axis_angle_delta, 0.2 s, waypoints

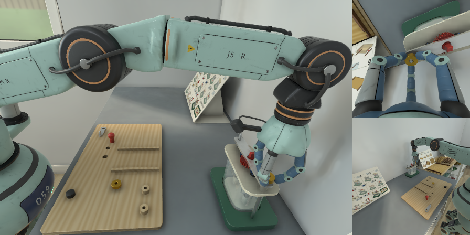R 685 -128 178, 1 -1 -100, 77 64 0, 23, tips 0 -20 146, 18 9 145, -17 10 145. Base. Camera 439 -411 492, 9 86 -49, 100 -8 4

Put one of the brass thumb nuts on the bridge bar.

position: 0.1 0.1 -0.1; rotation: 0.00 -0.02 -1.00 27.0; gripper: 0.9; thumb: 0.0 1.5 -0.7; index: -1.8 -0.9 -1.0; middle: 1.7 -1.0 -1.0
base: 0.0 0.0 0.0
